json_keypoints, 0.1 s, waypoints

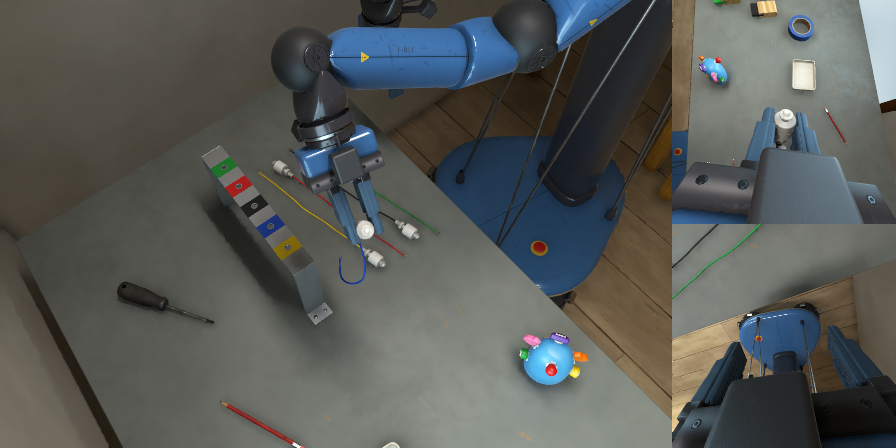R 452 -93 181, 0 0 -100, 0 -100 0, 94. L 698 294 394, 4 66 -75, 100 -6 0, 23. Camera 856 642 1094, -16 -46 -87, -88 46 -8
{"right": {"points": [451.8, -92.8, 301.4, 451.8, -35.8, 181.4, 451.8, -149.8, 181.4]}, "left": {"points": [692.7, 215.2, 484.9, 718.9, 292.5, 394.4, 676.4, 295.2, 394.4]}}

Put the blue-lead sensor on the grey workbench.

{"right": {"points": [451.5, -92.8, 301.7, 451.5, -35.8, 181.7, 451.5, -149.8, 181.7]}, "left": {"points": [680.2, 259.7, 390.7, 671.6, 315.6, 284.4, 652.7, 309.2, 284.4]}}
